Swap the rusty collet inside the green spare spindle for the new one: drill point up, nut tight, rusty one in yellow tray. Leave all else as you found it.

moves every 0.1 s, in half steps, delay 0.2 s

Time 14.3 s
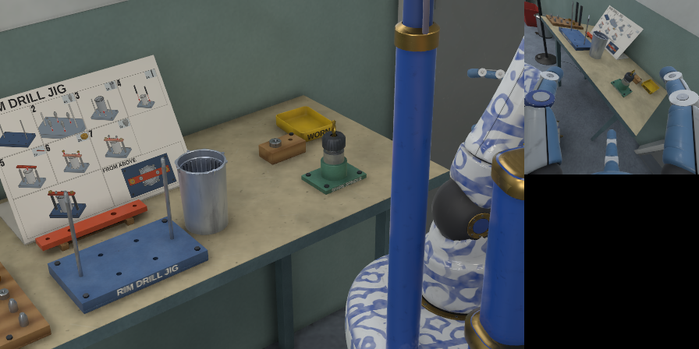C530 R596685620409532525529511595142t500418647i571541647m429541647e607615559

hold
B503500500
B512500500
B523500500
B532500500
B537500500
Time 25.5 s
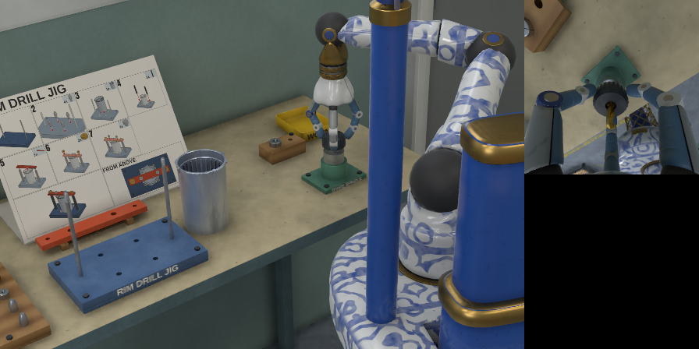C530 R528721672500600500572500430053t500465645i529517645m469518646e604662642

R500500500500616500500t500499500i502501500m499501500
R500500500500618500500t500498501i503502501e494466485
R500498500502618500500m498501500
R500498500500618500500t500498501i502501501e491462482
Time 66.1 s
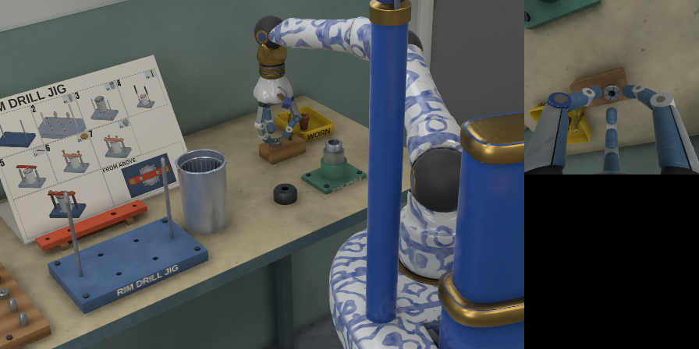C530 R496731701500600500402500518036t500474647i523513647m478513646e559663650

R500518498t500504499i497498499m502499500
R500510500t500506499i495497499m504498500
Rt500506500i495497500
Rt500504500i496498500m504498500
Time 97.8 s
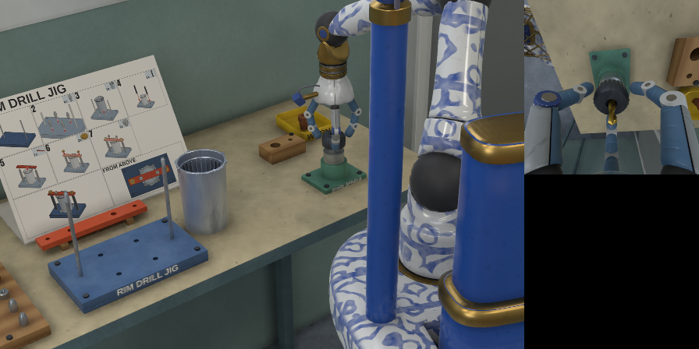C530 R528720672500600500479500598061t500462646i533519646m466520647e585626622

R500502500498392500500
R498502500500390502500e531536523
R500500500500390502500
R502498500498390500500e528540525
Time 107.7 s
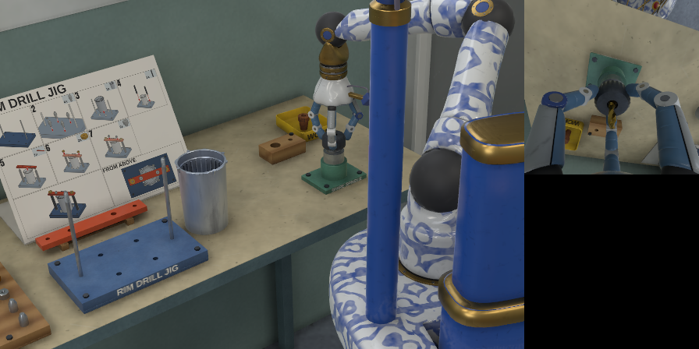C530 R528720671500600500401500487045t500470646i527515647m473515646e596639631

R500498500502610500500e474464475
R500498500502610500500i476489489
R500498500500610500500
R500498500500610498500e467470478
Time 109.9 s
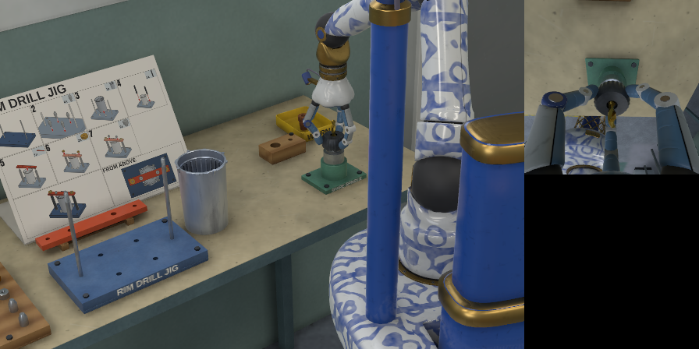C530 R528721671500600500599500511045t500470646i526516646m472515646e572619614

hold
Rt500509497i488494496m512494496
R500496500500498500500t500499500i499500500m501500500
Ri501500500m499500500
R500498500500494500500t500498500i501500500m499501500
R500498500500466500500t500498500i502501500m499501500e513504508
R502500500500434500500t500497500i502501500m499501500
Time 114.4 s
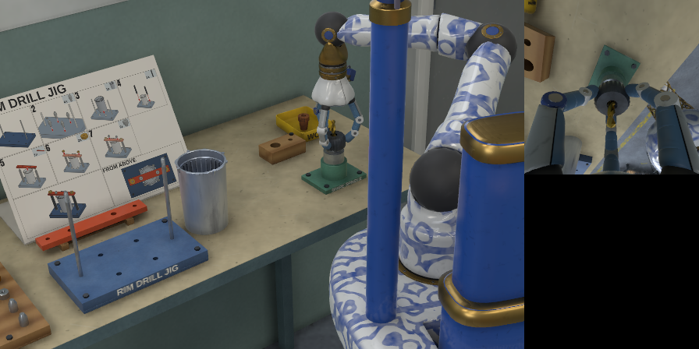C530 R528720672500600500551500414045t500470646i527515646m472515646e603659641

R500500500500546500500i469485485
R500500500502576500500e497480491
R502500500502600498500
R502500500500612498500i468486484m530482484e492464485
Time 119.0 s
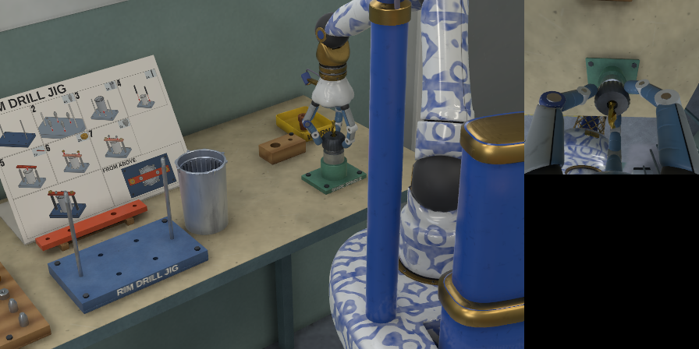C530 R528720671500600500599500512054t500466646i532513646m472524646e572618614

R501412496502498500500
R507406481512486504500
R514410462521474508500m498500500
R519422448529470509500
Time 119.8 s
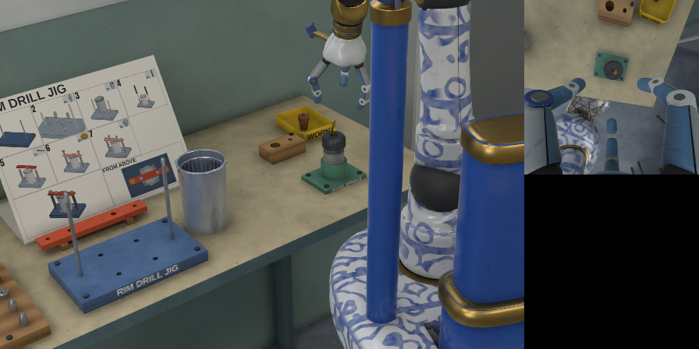C530 R532687661491597523594500534085t500449646i543525646m456525647e558607569

hold
hold
hold
hold
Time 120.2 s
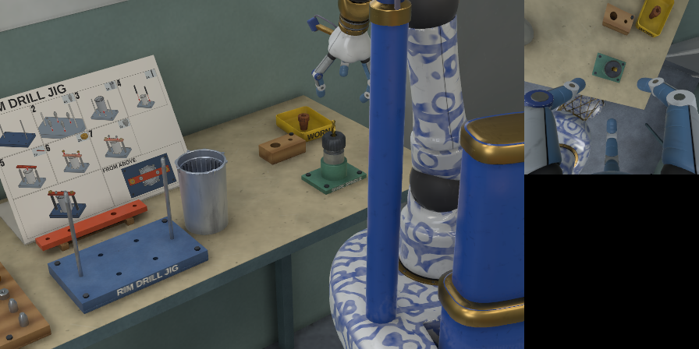C530 R533684660489596527591499540085t500449646i543525646m456525647e556608565

hold
hold
hold
hold
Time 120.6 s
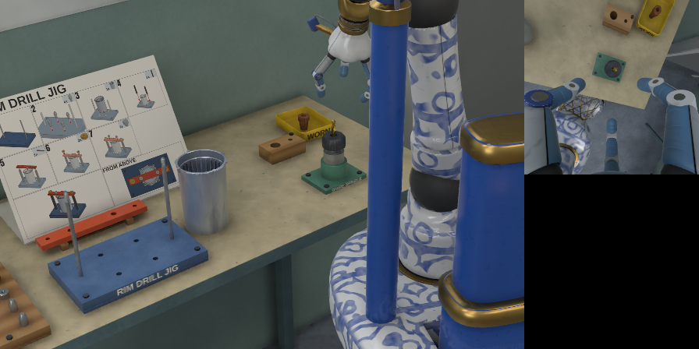C530 R533684660490596527592499540085t500449646i543525646m456525647e556608565

hold
hold
hold
hold
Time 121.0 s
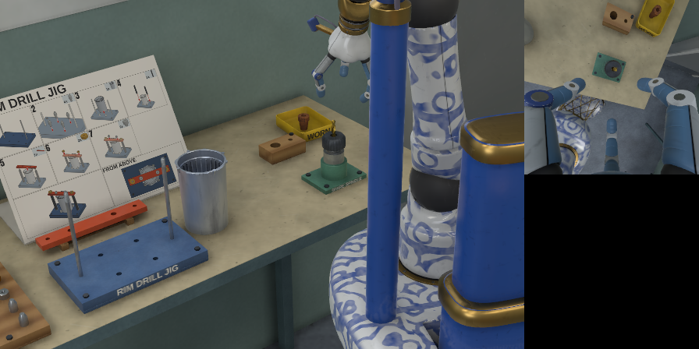C530 R533684660490596527592499540085t500449646i543525646m456525647e556608565

done
